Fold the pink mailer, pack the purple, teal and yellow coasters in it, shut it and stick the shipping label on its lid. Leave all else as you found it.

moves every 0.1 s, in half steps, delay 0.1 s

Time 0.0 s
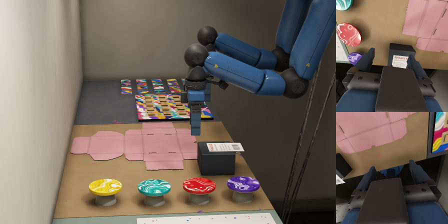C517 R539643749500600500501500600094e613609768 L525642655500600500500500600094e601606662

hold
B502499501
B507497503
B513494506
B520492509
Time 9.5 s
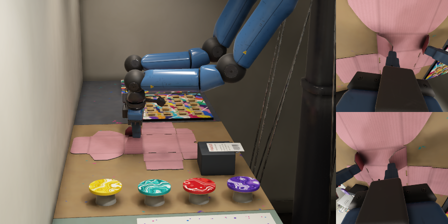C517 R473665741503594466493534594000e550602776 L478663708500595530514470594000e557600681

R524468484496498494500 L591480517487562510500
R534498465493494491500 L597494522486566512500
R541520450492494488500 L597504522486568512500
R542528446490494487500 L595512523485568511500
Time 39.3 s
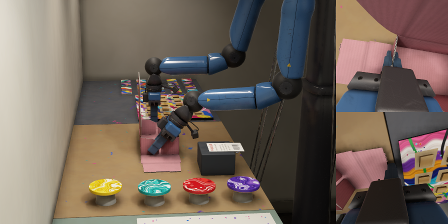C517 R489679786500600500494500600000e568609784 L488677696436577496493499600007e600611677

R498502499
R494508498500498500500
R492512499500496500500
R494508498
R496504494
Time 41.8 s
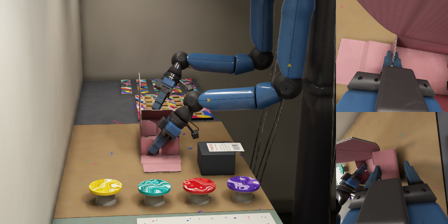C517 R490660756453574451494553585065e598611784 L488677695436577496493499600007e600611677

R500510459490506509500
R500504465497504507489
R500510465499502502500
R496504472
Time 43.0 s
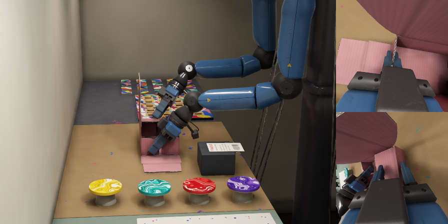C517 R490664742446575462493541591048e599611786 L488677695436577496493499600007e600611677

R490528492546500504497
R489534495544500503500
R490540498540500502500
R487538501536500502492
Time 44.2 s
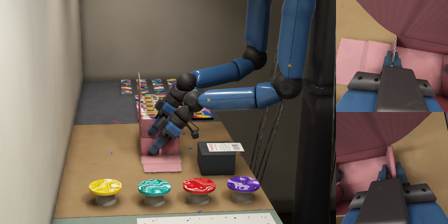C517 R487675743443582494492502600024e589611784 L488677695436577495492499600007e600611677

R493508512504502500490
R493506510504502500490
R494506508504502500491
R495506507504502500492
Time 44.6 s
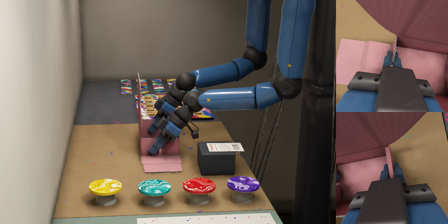C517 R486675744443582494492502600016e589611784 L488677695436577495492499600007e600611677

R495504507504500500492
R496504505504500500492
R496504505503502499493
R497504503501502498493
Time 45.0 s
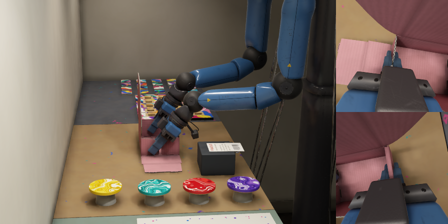C517 R486675745443582495492500600013e589611784 L488677695436577495492499600007e600611677

R495504502501502498494
R495506502501502498509
R497510503
R497518503
R496524505
R499526508500502500509
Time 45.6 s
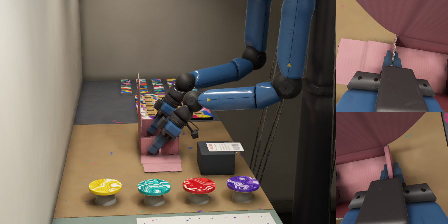C517 R486677745443582495492500600014e589611783 L488677695436577495492499600007e600611677

R500528511
R502530512
hold
hold
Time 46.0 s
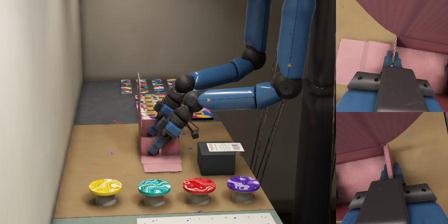C517 R486678745445583496492500600014e588611783 L488677695436577495492499600007e599611677

hold
hold
R496514505500500504490 L500508500499502502513
R496504498
R494502498
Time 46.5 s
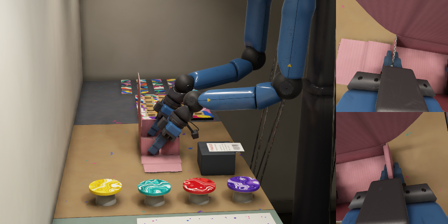C517 R486678745445583496492500600014e588611783 L488677695436577495492499600007e600611677

L501502503
L504480502
L508452497498500499500
L512424492501500487500
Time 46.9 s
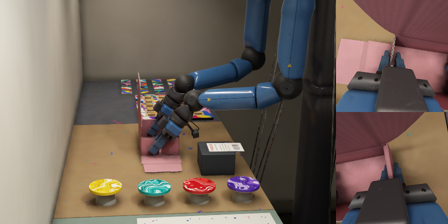C517 R486678745444583496492499600013e588611783 L489672695437577495492500600020e602611676

R497504501498502504500 L517412479502500475494
L519440445503500467500
L517480409503500462486
L514504391502500460500
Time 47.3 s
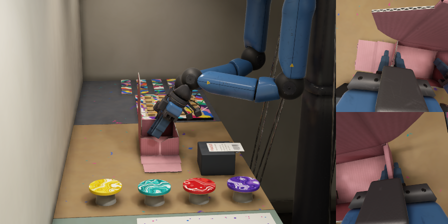C517 R486678745444583496492500600013e588611783 L494659684456590497492499600015e599611677

L513514386503500458485
L512522388503500456500
L514532395503500458500
L513554427500500463500
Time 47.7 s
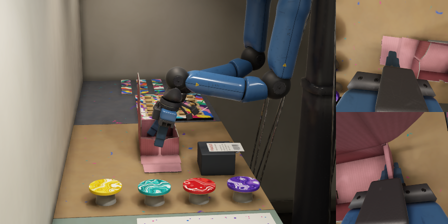C517 R486678745444583496492500600013e588611783 L497664660485599500492499600000e584610674

L509576463500500470500
L505572487501500481500
L501554498500500494500
L500530500
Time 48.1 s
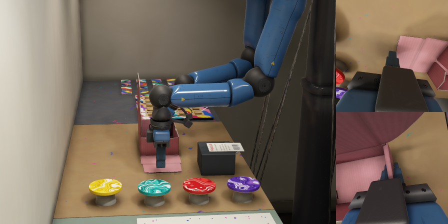C517 R486678745445583496492500600013e588611783 L498678655500600501492499600000e575607671

hold
hold
hold
L499508502500498500500
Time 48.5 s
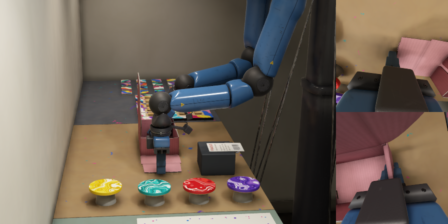C517 R486678745444583496492500600013e588611783 L498680655500600500492500600000e575607671

L500512504
L500508506500498500500
L499504508
L499502508
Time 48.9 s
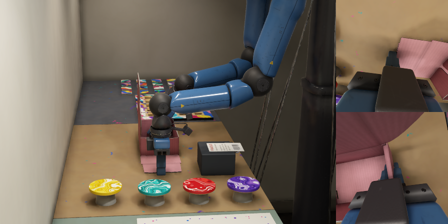C517 R486678745444583496492500600013e588611783 L498681656500600500491500600000e575607671

L501500509
L501494509
L499486513
L497478516
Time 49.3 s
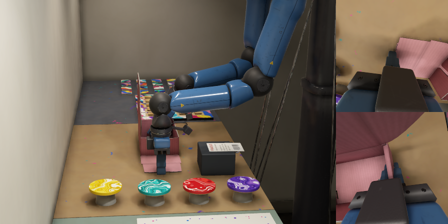C517 R486678745444583496492500600013e588611783 L498680656500600499491501600000e575607672

L499472519
L498466525502500505500
L498464530502500512520
L498464530507500520500
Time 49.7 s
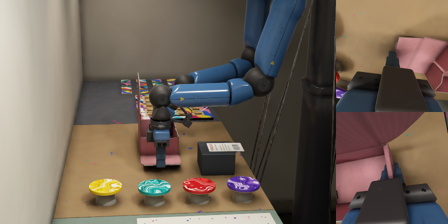C517 R486678745445583496492500600013e588611783 L498672660496600498491501600000e579608673

L498466530512500527540
L498470530522498529540
L498470530529496530540
L496474535533496529540
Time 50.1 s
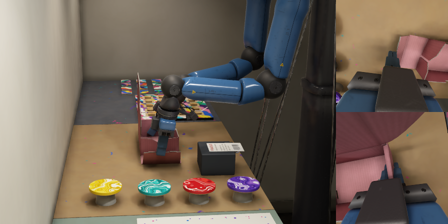C517 R486678745444583496492500600013e588611783 L497665665478597509491489599014e590611675

L495478543535494530540
L493482552536492528530
L493488558535492526500
L493494562532492522500
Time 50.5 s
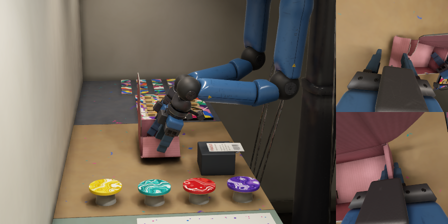C517 R486678745444583496492500600013e588611783 L496660677454582533491459591066e600611676

L494498565527492518497
L493504558522492516500
L492510549514494513488
L494510541507494509500
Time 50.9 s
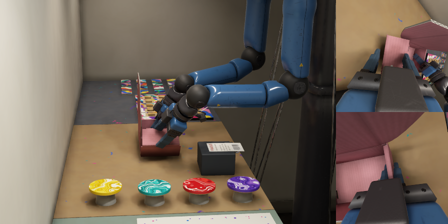C517 R486678745445583496492500600013e588611783 L495661689442570542492444582054e607611677

L496506535503496508494
L494510534
L493504527499500502500
L496502516
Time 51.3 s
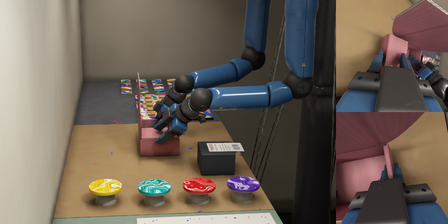C517 R486678745445583496492500600013e588611783 L494661696439567542493442581048e609611677

hold
hold
L498510504482500497500
L494518508461500494500
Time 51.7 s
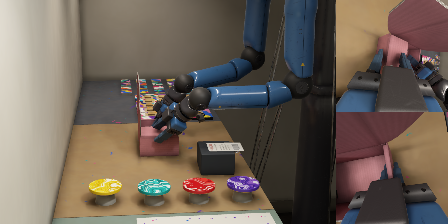C517 R486678745444583496492500600013e588611783 L494662697439568540492444583048e608611677

L492522508454500496500
L491528505454500496497
L490534502456500497500
L489538500460500496492
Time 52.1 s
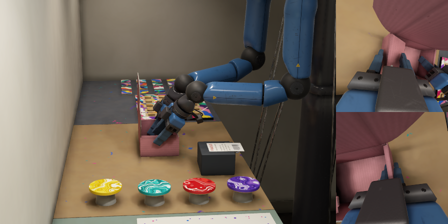C517 R486678745445583496492500600013e588611783 L492667699441580515491475596048e604611676

L488538497467500497500
L488534493473500497489
L489528495484500497500
L493520497496500500490
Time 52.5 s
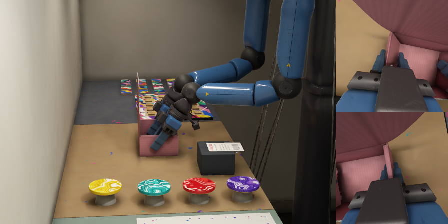C517 R486678745445583496493499600013e588611783 L490674698443582495491499600037e598611677

L496514494
L496508494500498500490
L496506490498498499490
L495504487500500500490
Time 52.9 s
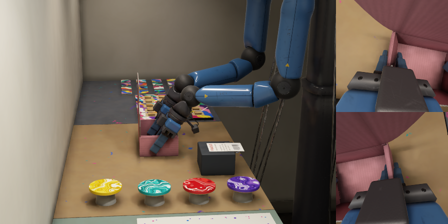C517 R486678745445583497493499600013e588611783 L490676696443582495491500600024e598611677

L495504487500500500490
L495502491499498502490
L496500494497498501492
L496498494497500501492
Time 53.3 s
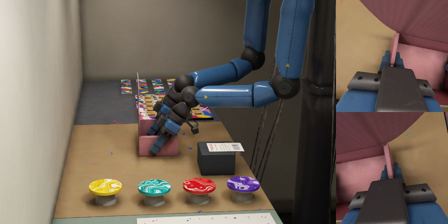C517 R486678745444583496493500600013e587611783 L490676695443582495491499600015e598611677

L495498496499500502493
L497498497500498500493
hold
hold
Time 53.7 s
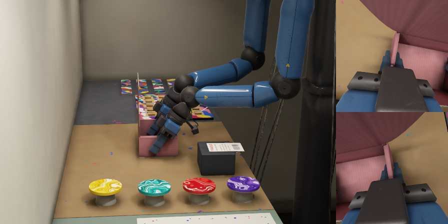C517 R486678744444583496493500600013e587611783 L490676695443582495491500600014e599611677

hold
hold
hold
hold
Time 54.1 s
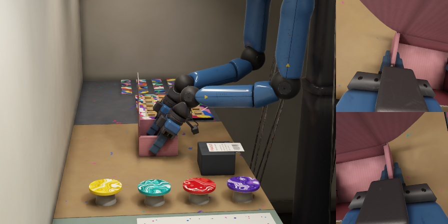C517 R486678744444583496493500600013e588611783 L490676695443582495491500600013e599611677

hold
hold
hold
hold
